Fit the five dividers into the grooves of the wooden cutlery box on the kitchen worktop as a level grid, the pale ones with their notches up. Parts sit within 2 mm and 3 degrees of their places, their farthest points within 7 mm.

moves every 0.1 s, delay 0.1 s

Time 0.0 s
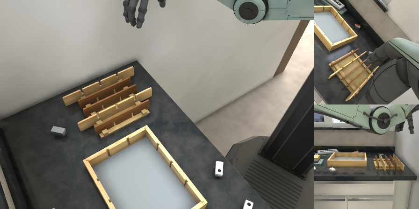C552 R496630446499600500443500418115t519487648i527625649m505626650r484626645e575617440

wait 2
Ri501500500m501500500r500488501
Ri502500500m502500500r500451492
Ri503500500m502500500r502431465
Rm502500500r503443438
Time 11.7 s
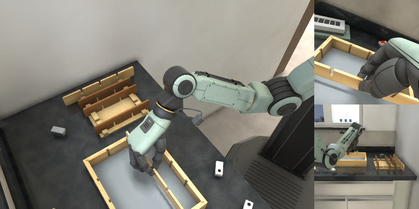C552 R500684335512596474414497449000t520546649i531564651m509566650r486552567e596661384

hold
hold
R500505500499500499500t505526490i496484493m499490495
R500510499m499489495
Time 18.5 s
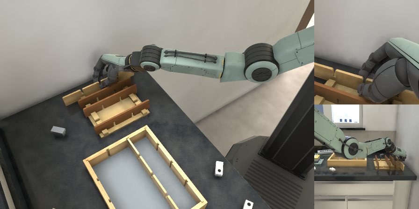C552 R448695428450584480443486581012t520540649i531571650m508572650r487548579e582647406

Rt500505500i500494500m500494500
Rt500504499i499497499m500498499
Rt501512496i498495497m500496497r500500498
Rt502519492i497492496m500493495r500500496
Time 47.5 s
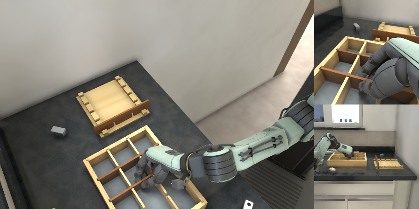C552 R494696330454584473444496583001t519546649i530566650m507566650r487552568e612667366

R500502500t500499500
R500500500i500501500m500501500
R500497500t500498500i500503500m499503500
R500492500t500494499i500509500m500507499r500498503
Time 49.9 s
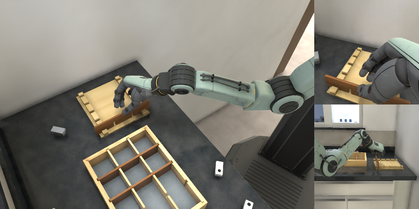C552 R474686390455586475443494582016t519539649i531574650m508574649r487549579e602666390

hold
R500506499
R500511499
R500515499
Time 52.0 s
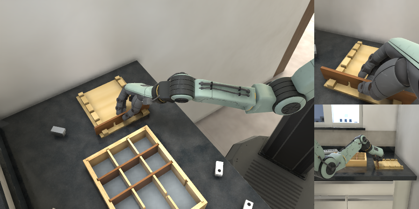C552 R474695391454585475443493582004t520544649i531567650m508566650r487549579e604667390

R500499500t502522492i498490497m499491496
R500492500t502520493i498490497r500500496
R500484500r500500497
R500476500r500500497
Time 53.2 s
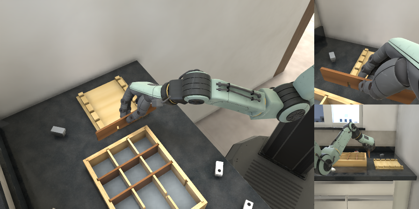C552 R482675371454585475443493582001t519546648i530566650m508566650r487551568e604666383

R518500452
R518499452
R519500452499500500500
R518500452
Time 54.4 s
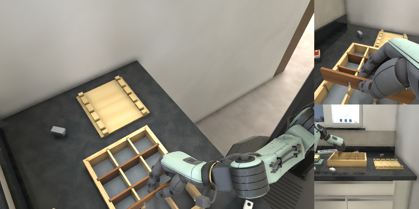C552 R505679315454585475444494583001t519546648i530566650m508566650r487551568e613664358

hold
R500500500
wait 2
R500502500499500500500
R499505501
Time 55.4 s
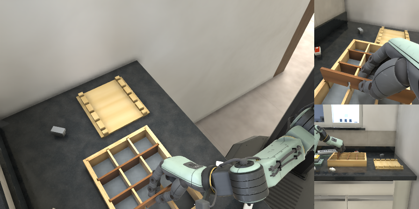C552 R505682314454585474445496583001t519546648i530566650m508566650r487551568e614665358

R500504500
R501505500
R501505500
R500505500
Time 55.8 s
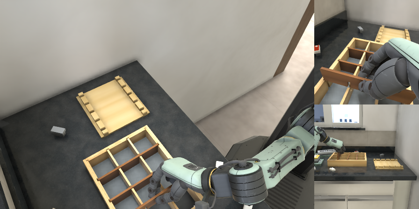C552 R505684314454585474445495583001t519546648i530566650m508566650r487551568e614665358

hold
hold
hold
R500505500499500502500t502522491i498489495m499490494r500501500
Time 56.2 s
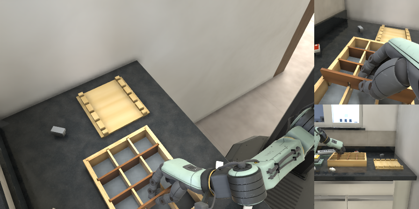C552 R505685314454585474445495583001t519546648i530566650m508566650r487551568e615665358

R500510500498499503500t502524490i498487494m499489494
R501513501t502525490
R501515501
R501517501
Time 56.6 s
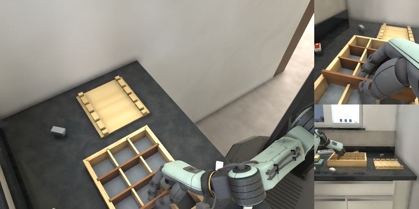C552 R505689314452583472444495583000t520546648i532565650m507566649r487552567e616667360

R501516500
R500514500
R500512500
R501508500
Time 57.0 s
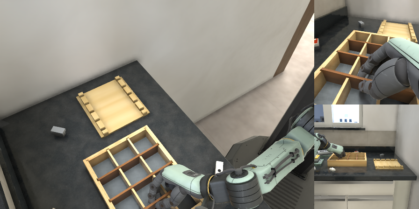C552 R505695314452583472444496583000t519546648i532565649m507566649r487552567e617668361

R500505500
R500505500
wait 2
Rt501513496i498494498m500494498
R500504500t501500500i500499500m500499500
R500503500t500499500i500501500m500501500
R500502500
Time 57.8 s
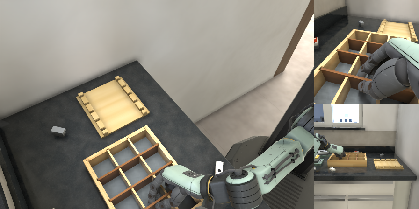C552 R505696315452583472444495583002t520545649i532566650m508567650r487552567e617668361

R500501500t499500499i500501499m500501499
R500498500t499500500i500501500m500501500
R500492500t500495500i500505500m500505500r500500501
R501483500t500491500i500508500m500510500r500498505
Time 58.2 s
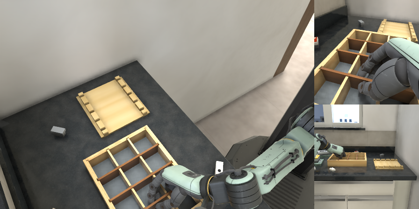C552 R505695314452583472444496583006t519544649i532568650m508568649r487552568e617668361

R502472501t500493500i499507500m500507500r500497508
R505464503500501499500m500503501r500497508
R515465508502501497500r500499506
R524470513504500495500r500500504
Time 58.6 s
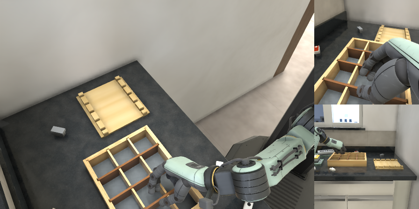C552 R507683316453584473445496583021t520536649i531576650m508576650r487548576e616667360

R529475515504500494500
R529479515504500494500
R522485512503500495500
R515491508502500496500
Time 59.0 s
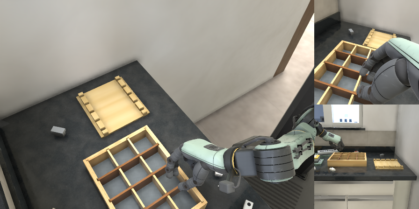C552 R519672323460589478444495583021t519536649i531576650m508576650r487548579e618668360

R507496504
R502499501
hold
hold
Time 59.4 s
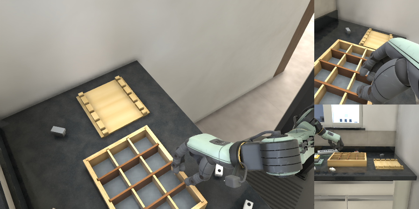C552 R522670325462590479444496583021t519536649i531576650m508576650r487548579e619668361

hold
hold
hold
hold
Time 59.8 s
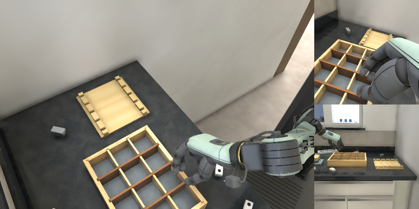C552 R522670324462590479444496583021t519536649i531576650m508576650r487548579e619668361

hold
hold
hold
hold
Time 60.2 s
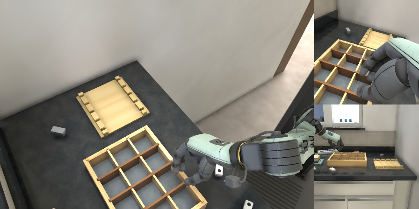C552 R522670324462590479444496583021t519536649i531576650m508576650r487548579e619668361

done
